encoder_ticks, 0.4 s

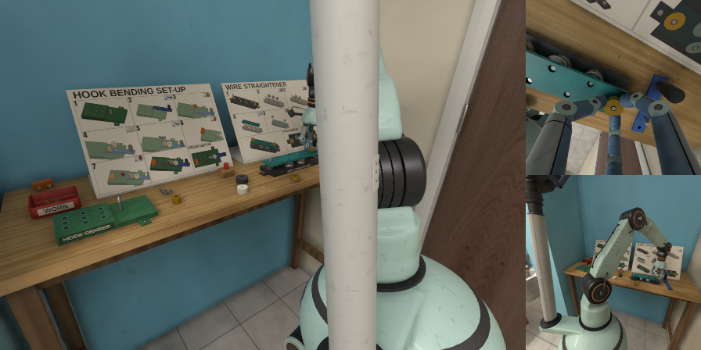R joints 51 26 93 10 54 51, 315 -409 55, 0 -1 -100, -31 -95 1, 21, tips 0 -18 146, 17 9 145, -14 11 146. Torso joints 200. Base. Camera -162 439 364, 59 -70 -41, -76 -65 2
2633,2345,3107,2158,2661,2632,21,0,-18,146,17,9,145,-14,11,146,200,0,0,2048

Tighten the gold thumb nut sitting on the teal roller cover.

2634,2346,3105,2159,2661,3009,19,0,10,128,-19,-9,118,16,-16,118,200,0,0,2048
